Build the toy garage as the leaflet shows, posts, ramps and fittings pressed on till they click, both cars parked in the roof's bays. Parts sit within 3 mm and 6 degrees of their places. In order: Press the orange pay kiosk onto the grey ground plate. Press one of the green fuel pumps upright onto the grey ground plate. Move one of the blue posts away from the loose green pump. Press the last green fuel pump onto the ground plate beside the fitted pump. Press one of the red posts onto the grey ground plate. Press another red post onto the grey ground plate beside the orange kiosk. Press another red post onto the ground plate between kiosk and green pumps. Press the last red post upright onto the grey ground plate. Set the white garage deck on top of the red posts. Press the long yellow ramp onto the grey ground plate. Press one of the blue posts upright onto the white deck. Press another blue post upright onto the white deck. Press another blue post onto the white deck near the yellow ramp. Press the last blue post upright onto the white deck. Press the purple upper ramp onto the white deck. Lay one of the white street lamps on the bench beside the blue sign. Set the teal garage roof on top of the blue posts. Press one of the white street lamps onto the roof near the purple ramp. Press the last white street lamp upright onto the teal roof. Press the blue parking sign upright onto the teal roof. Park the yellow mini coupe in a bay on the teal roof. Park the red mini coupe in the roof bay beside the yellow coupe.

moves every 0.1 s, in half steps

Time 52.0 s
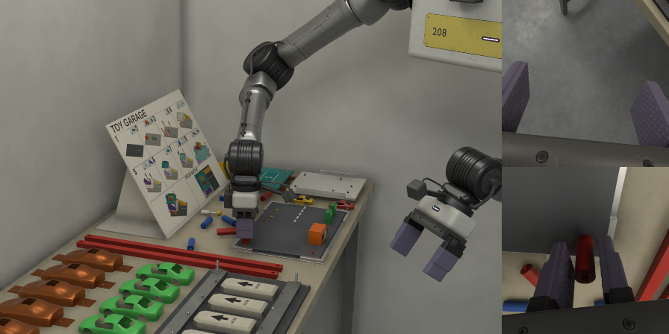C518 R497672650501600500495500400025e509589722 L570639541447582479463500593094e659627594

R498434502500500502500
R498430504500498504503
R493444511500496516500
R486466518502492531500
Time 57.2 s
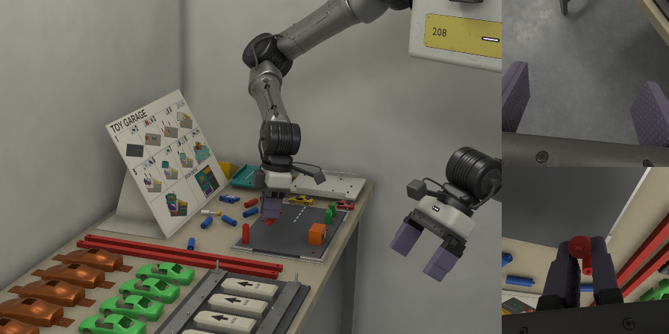C518 R513663650496600499521500402014e509586726 L570639541447582479463500593094e659627594

R581518452515500427500
R574520455514500433500
R565522460513500441500
R548522470509500457500
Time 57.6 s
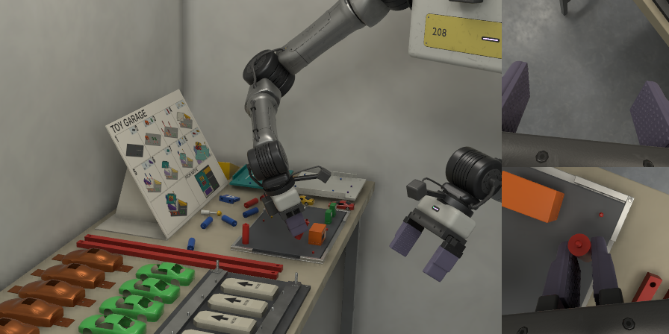C518 R529668639544589510521500402014e510595711 L570639541447582479463500593094e659627594

R530522482505500472500
R515520492504500486500
R504514499
R500508500
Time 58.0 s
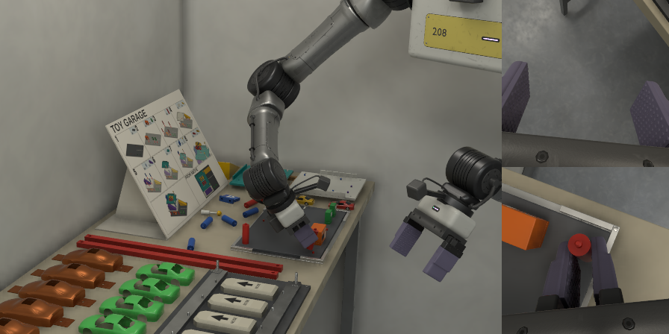C518 R533672637556582512521500402014e513599705 L570639541447582479463500593094e659627594

R500504502500500500500
hold
hold
R500488500
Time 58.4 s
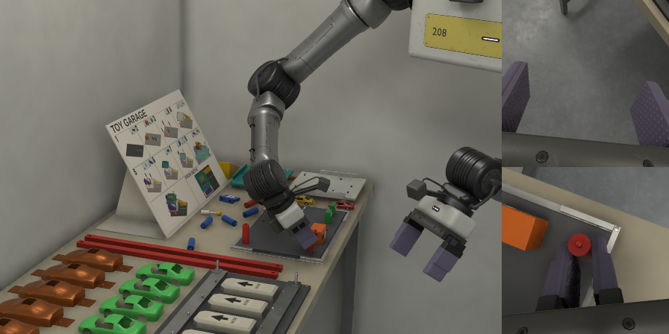C518 R533672637556582512521500402014e513599705 L570639541447582479463500593094e659627594

R498478502500500502500
R487466506497500510500
R474460515496500520500
R450466532494500535500
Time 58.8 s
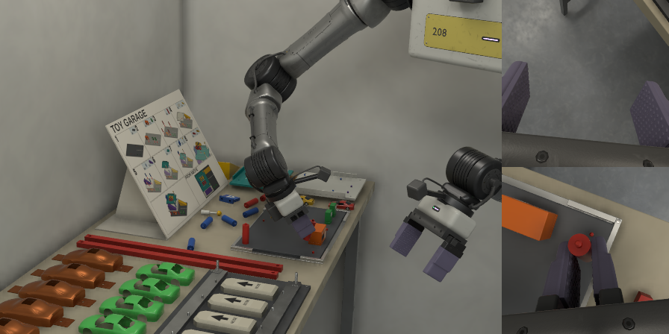C518 R531665638549586511521500402014e510595710 L570639541447582479463500593094e659627594

R428478545489502553500
R410488555486502567500
R400496562485502573500
R395496564482502576500
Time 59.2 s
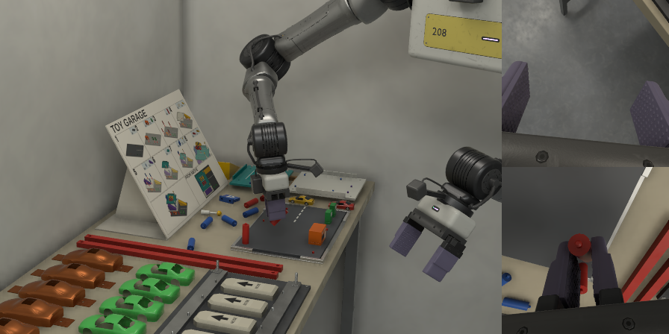C518 R515662648511599503520500402014e507585725 L570639541447582479463500593094e659627594

R396494562484500579500
R402498560487500575500
R411504553485502569500
R432520542489502553500
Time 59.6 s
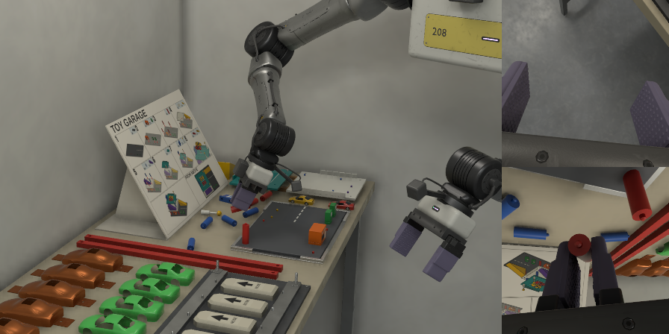C518 R490662663451587490519500402014e510580738 L570639541447582479463500593094e659627594

R454540529494500535500
R476554515498500520500
R493560505499500508500
R500548502
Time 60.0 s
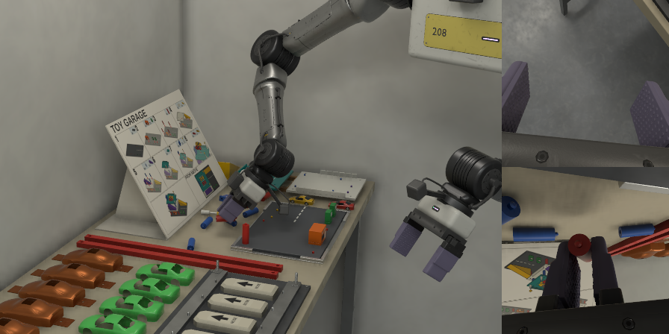C518 R484672667437576488519500402014e514586737 L570639541447582479463500593094e659627594

R500528500
R500512500
hold
hold
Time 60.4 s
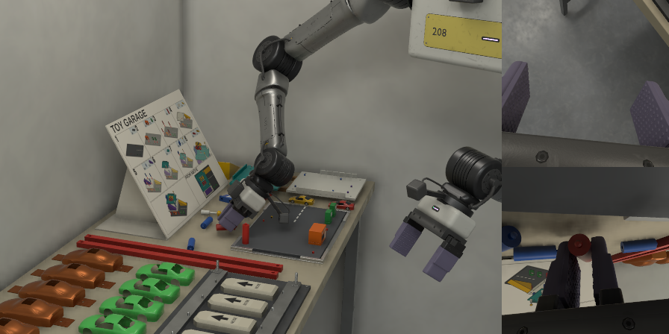C518 R484676667437576488519500402014e515588736 L570639541447582479463500593094e659627594

hold
R500504500500502500500
R502508500
R502508500
R500508500
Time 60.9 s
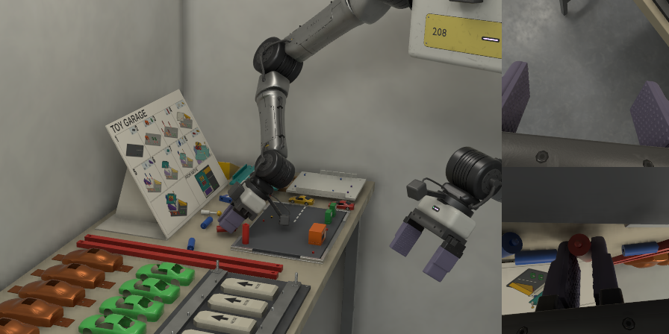C518 R484677667436576488518500402014e516589735 L570639541447582479463500593094e659627594

R500508500
R500508500
hold
hold
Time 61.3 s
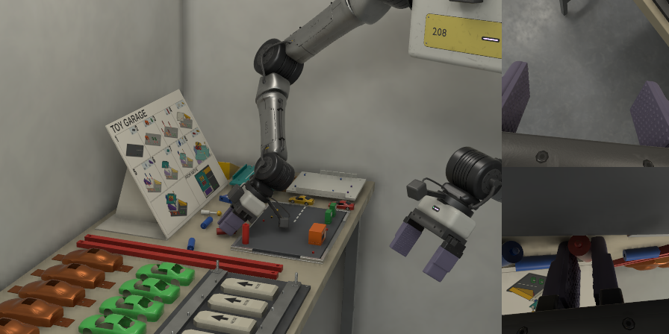C518 R484679667437576488518500402014e516590735 L570639541447582479463500593094e659627594

hold
R500500500500500500511
hold
hold
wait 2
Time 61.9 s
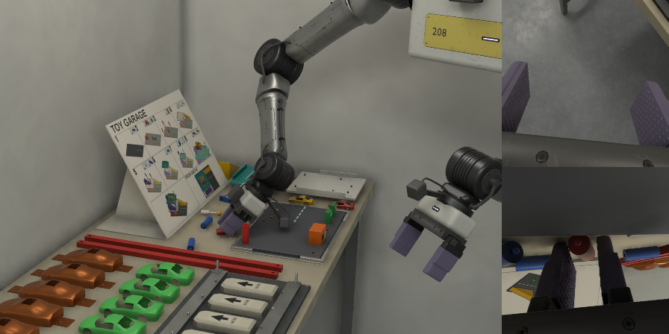C518 R484679667436576488518500402025e516590735 L570639541447582479463500593094e659627594

hold
hold
hold
R500490500500500502500
R502480500499500506500
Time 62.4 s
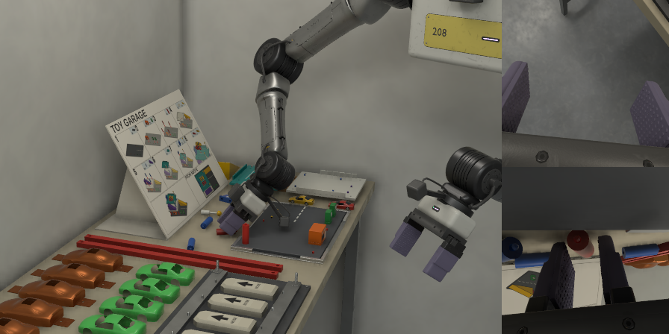C518 R484677667436576488518500402025e516589735 L570639541447582479463500593094e659627594

R500472500496500514503
R500468500496500520500
R500474502498500520500
R500482502498500516500
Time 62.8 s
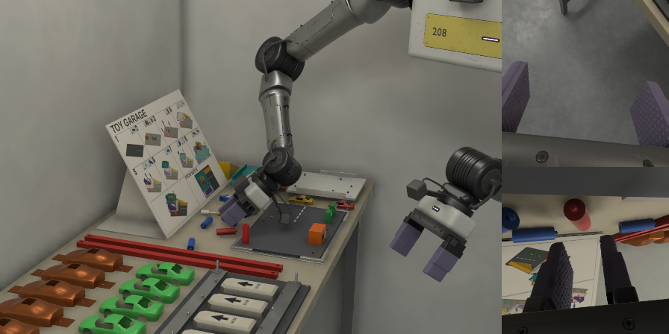C518 R485671667426566487518500402028e517589737 L570639541447582479463500593094e659627594

R500492500499500510500
hold
R500500500
hold
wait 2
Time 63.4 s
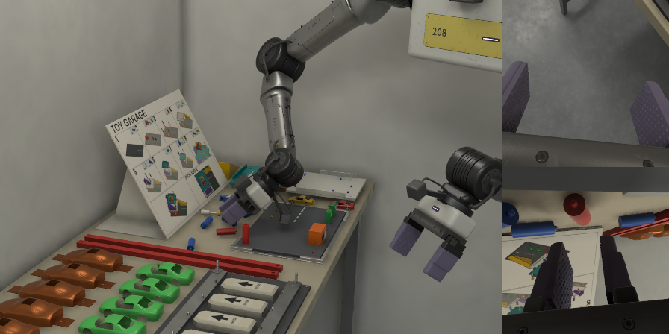C518 R485671667424564486518500402028e517589737 L570639541447582479463500593094e659627594

R500508500
R502516500
R504524499498500498500
R504530499
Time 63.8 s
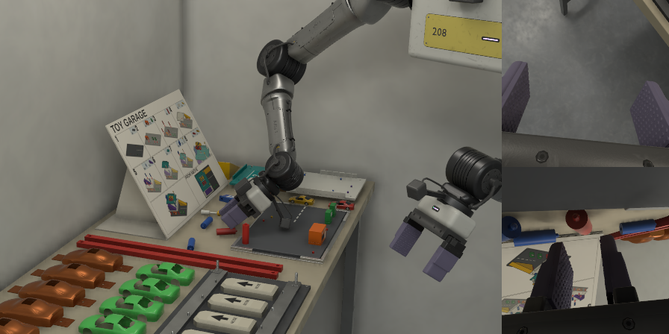C518 R485673668424564486518500402028e518591736 L570639541447582479463500593094e659627594

R502524500
R500514500
hold
hold
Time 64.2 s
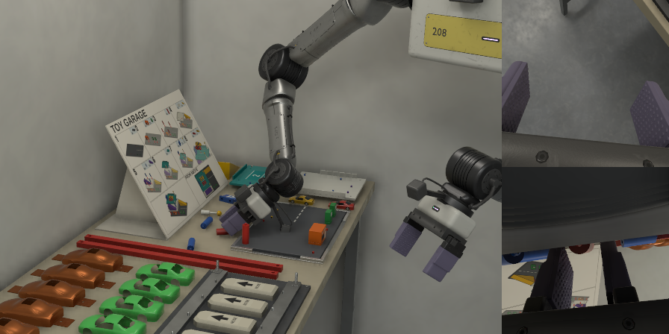C518 R485677667425565486518500402028e519593735 L570639541447582479463500593094e659627594

R500500500500500500472
hold
hold
hold
hold
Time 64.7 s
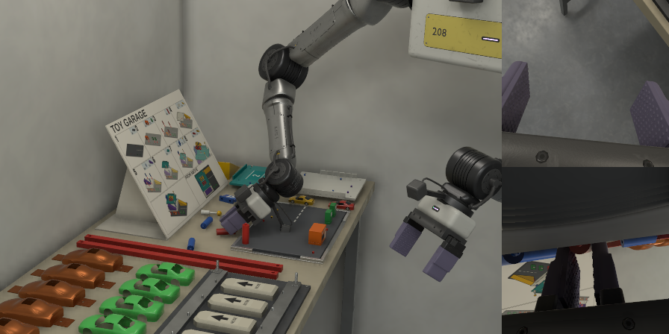C518 R485677667425565486518500402015e519593735 L570639541447582479463500593094e659627594

hold
hold
hold
R500490500
R500480500
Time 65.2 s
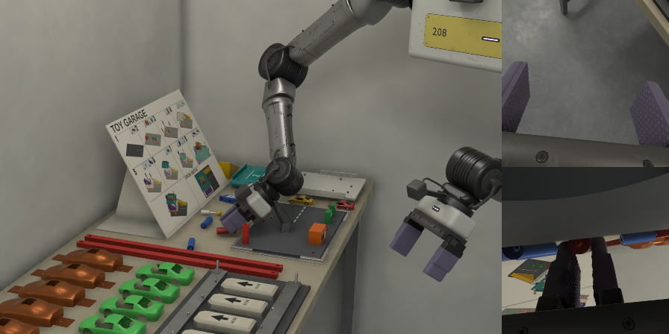C518 R485676667425565486518499402014e519592735 L570639541447582479463500593094e659627594

R500462500
R500444500
R500432500500500498500
R502428496500500496500
